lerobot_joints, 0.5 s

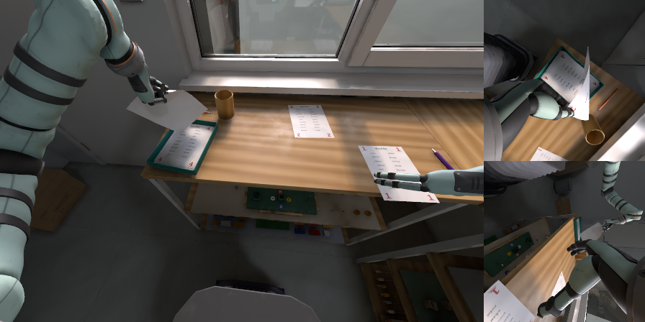R joints -5 80 32 127 127 -67 -56, 446 -323 127, 57 0 -82, 0 100 0, 81, tips 12 -19 98, 18 98 99, 4 98 100. L joints 79 63 -24 103 123 -135 -92, 616 260 227, 86 -13 -50, 49 -7 87, 0, tips 12 -35 105, 14 -44 106, 5 -37 58. Torso joints 120. Base. Head 6 36. Camera 235 9 451, 59 9 -80, 10 -99 -3
{"right_j1.pos": -4.8, "right_j2.pos": 80.4, "right_j3.pos": 32.2, "right_j4.pos": 127.2, "right_j5.pos": 126.8, "right_j6.pos": -67.2, "right_j7.pos": -56.3, "right_grip.pos": 100, "right_thumb_x.pos": 12.4, "right_thumb_y.pos": -19.1, "right_thumb_z.pos": 98.1, "right_index_x.pos": 18.0, "right_index_y.pos": 97.6, "right_index_z.pos": 99.0, "right_middle_x.pos": 3.6, "right_middle_y.pos": 98.3, "right_middle_z.pos": 100.0, "left_j1.pos": 78.7, "left_j2.pos": 63.1, "left_j3.pos": -24.2, "left_j4.pos": 103.2, "left_j5.pos": 123.3, "left_j6.pos": -134.6, "left_j7.pos": -91.9, "left_grip.pos": 0, "left_thumb_x.pos": 12.4, "left_thumb_y.pos": -35.1, "left_thumb_z.pos": 105.2, "left_index_x.pos": 13.9, "left_index_y.pos": -43.5, "left_index_z.pos": 105.6, "left_middle_x.pos": 5.3, "left_middle_y.pos": -37.0, "left_middle_z.pos": 57.5, "t1.pos": 119.8, "forward.pos": 0.0, "left.pos": 0.0, "turn_left.pos": 0.0, "pan.pos": 6.1, "tilt.pos": 36.0}

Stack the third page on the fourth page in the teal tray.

{"right_j1.pos": -4.8, "right_j2.pos": 80.5, "right_j3.pos": 32.3, "right_j4.pos": 127.1, "right_j5.pos": 126.9, "right_j6.pos": -67.2, "right_j7.pos": -56.2, "right_grip.pos": 100, "right_thumb_x.pos": 12.4, "right_thumb_y.pos": -19.1, "right_thumb_z.pos": 98.1, "right_index_x.pos": 17.9, "right_index_y.pos": 97.4, "right_index_z.pos": 99.2, "right_middle_x.pos": 3.6, "right_middle_y.pos": 98.4, "right_middle_z.pos": 100.0, "left_j1.pos": 62.4, "left_j2.pos": 64.5, "left_j3.pos": -21.9, "left_j4.pos": 123.5, "left_j5.pos": 115.8, "left_j6.pos": -128.0, "left_j7.pos": -84.8, "left_grip.pos": 1, "left_thumb_x.pos": 13.3, "left_thumb_y.pos": -41.9, "left_thumb_z.pos": 103.3, "left_index_x.pos": 14.8, "left_index_y.pos": -38.1, "left_index_z.pos": 104.0, "left_middle_x.pos": 5.3, "left_middle_y.pos": -37.0, "left_middle_z.pos": 57.7, "t1.pos": 119.4, "forward.pos": 0.0, "left.pos": 0.0, "turn_left.pos": 0.0, "pan.pos": 6.1, "tilt.pos": 36.0}
